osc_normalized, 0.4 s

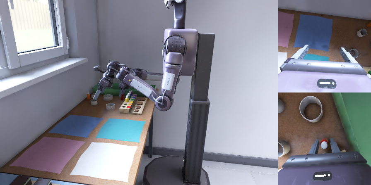R 474 -223 45, 29 -9 -95, -32 -95 0, 38. L 528 171 185, 50 -1 -87, 0 -100 1, 110. Base. Camera 109 1301 606, 14 -94 -33, -99 -15 1

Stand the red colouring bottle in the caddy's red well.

[-0.002, 0.004, 0.002, 0.001, 0.003, 0.000, 0.42, 0.000, 0.000, 0.000, 0.000, 0.000, 0.000, -1.00, 0.000, 0.000, 0.000]
